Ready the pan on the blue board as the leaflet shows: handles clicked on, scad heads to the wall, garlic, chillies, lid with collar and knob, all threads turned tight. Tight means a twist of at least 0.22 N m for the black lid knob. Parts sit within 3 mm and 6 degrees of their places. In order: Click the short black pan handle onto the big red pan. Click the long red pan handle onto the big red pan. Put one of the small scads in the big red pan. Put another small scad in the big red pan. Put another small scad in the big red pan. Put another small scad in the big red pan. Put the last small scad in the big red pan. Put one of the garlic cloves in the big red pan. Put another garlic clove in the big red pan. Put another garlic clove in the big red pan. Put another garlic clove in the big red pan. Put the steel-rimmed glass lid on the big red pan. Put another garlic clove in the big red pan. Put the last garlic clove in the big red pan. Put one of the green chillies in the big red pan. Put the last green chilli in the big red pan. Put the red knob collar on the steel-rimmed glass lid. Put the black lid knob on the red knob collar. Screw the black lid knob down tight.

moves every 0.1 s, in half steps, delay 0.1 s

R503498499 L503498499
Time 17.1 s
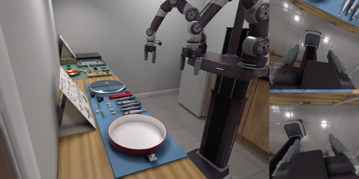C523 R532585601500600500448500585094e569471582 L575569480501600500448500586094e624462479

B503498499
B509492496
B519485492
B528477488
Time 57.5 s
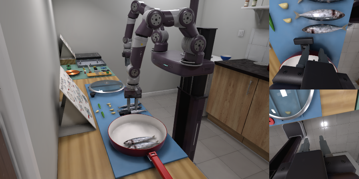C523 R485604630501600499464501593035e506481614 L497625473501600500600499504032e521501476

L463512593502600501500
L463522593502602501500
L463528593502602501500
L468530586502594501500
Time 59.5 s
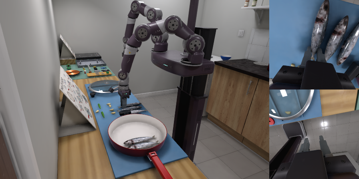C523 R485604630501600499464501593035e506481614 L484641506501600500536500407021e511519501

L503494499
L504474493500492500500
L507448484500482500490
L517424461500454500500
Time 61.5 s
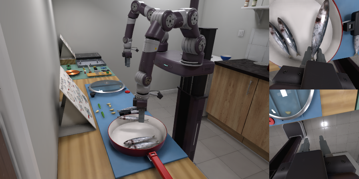C523 R485604630501600499464501593035e506481614 L511626440501600501499499600020e530502456

L522542451498442499500
L513534473500468500500
L507522492499488502500
L503510499
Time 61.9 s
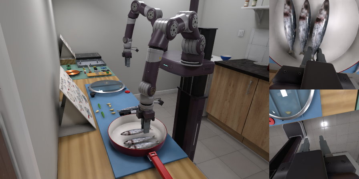C523 R485604630501600499464501593035e506481614 L515634432501600501464499593020e532510447

hold
hold
L502498501
L502500501
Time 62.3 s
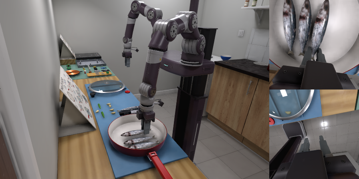C523 R485604630501600499464501593035e506481614 L515635432500600501464499593020e532512447

L502504501500498500500
L504510501
L504514501500498500500
L502516501
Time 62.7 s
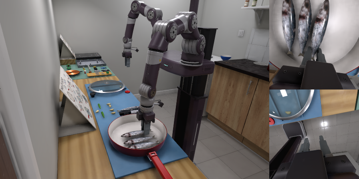C523 R485604630501600499464501593035e506481614 L515637432501600501463499593020e532513447

L502512501
L502506501500500500510
L502500501500500500506
hold
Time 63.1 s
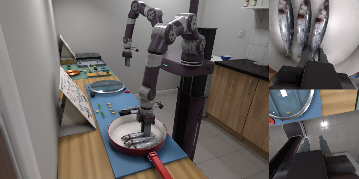C523 R485604630501600499464501593035e506481614 L515639432501600501463499593030e532515446

hold
hold
hold
hold
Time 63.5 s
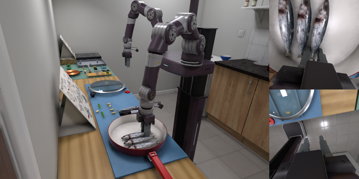C523 R485604630501600499464501593035e506481614 L515639432501600501463499593026e532515447

hold
L502476501500502500500
L498450506500508500500
L491432522499532502500
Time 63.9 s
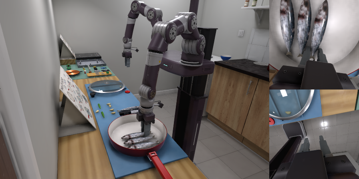C523 R485604630501600499464501593035e506481614 L515636432501600501464500593026e532514447

L483430541500558500500
L474452553500580500500
L468482561500592500506
L468498565500598500500
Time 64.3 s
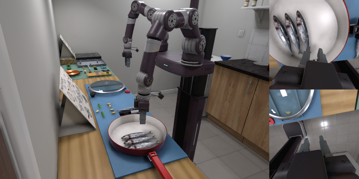C523 R486604630501600499464501593035e506481614 L510625441500600500507500600026e531502454

L466500567500602500500
L468498567500602500500
L468498567500600500500
L468498565502598501500
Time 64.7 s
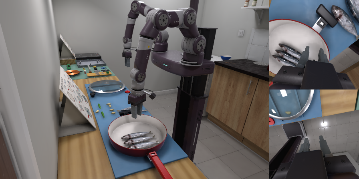C523 R485604630501600499464501593035e506481614 L503625454501600499571500570032e526502464

L468500565502598501500
L468500567502600501500
L468500567500600500500
L468498565502600501500
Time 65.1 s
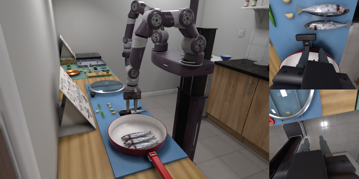C523 R485604630501600499464501593035e506481614 L496625468501600500600499506032e521502474

L468498565502598501500
L468498565502598501500
L468502565502598501500
L469516563502598501500
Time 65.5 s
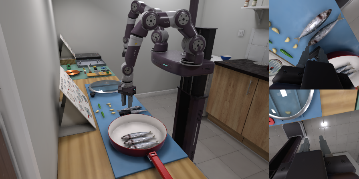C523 R485604630501600499464501593035e506481614 L489625482501600500579499439032e517503484

L471532558502590501500
L480542542502564501500
L489544526501538503500
L497528510501518503500
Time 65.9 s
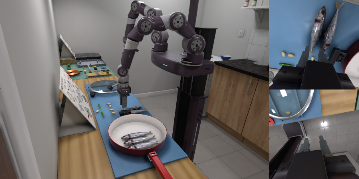C523 R485604630501600499464501593035e506481614 L484632493502600500536500407032e513510492

hold
hold
hold
L502508501
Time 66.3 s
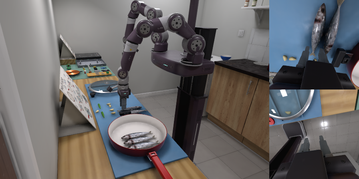C523 R485604630501600499464501593035e506481614 L484634493501600500531500405032e512513492

L502518501
L503526499
L501526498
L501520498
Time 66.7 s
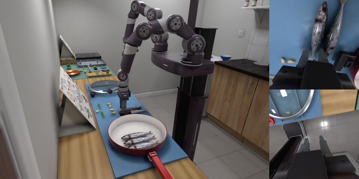C523 R485604630501600499464501593035e506481614 L484638493501600501531500405032e511516493

L503508499500498500482
hold
hold
hold
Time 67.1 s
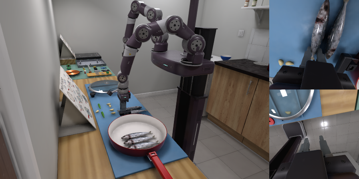C523 R485604630501600499464501593035e506481614 L484640493501600500532500405021e511519492

L503496499
L504476495500494500500
L508450490500484500490
L517426474500458500500
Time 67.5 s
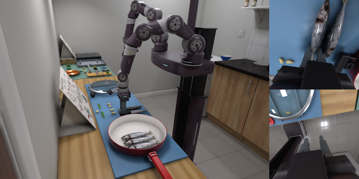C523 R485604630501600499464501593035e506481614 L484637493501600500535500406021e511517492

L526418460500430500500
L531440449500410500500
L533472443501404498500
L532494441501402498500
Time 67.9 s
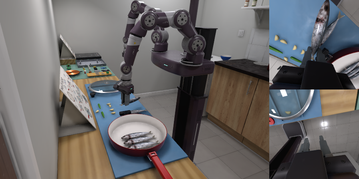C523 R486604630501600499464501593035e506481614 L488624485499600501576501435020e517503487

L532500441501402498500
L534500442500400500500
L533498443498400499500
L533498443498404499500
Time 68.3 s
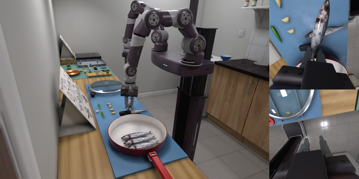C523 R485604630501600499464501593035e506481614 L494624473499600501600501502020e519501479

L533498443500404500500
L533498443500402500500
L534498442501402498500
L533500443501402498500
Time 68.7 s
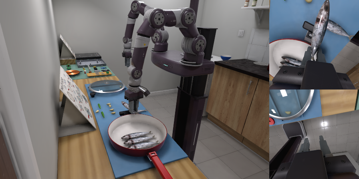C523 R485604630501600499464501593035e506481614 L500624461500600500575500566020e523500471

L533500443500400500500
L533500443500402500500
L533504443500402500500
L530526447500410500500
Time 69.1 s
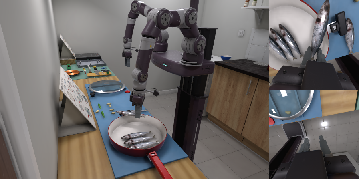C523 R485604630501600499464501593035e506481614 L507624449500600500513499599020e527501462

L526548454500420500500
L518552470500448500500
L509542484500474500500
L504522495
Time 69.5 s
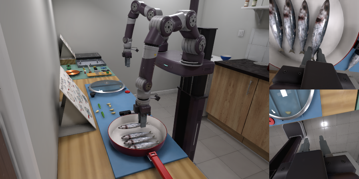C523 R485604630501600499464501593035e506481614 L511633441501600501466499594020e529508454

L503506499497498501500
hold
L502498501500500500500
hold
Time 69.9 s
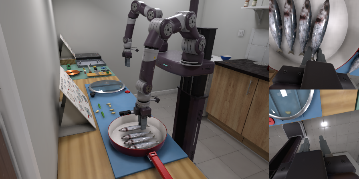C523 R485604630501600499464501593035e506481614 L511635441501600500464500593020e528511453

hold
L502506501
L504510501499498502500
L504514501
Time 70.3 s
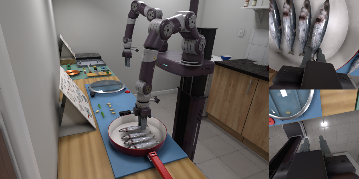C523 R485604630501600499464501593035e506481614 L511636441501600501464500593020e528511453

L502514501
L502512501
L502508501500500500510
L502502501500500500506
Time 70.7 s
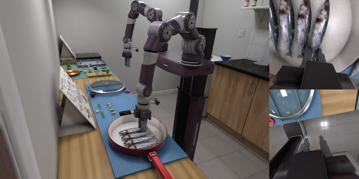C523 R485604630501600499464501593035e506481614 L512639441500600500463500593020e528514452

hold
hold
hold
hold
